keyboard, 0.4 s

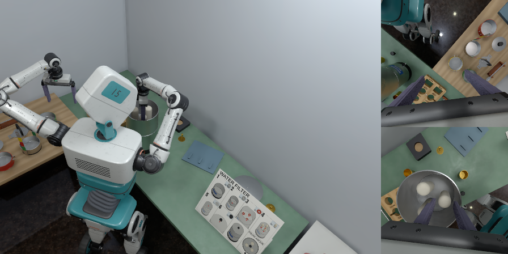R -139 1273 1303, 0 100 0, 12 0 -99, 56. L -579 1180 1268, 0 100 0, -100 0 -5, 128. Base. Camera 1586, 8 72 69, 99 -11 0

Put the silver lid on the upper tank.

R> d39 r41 s4
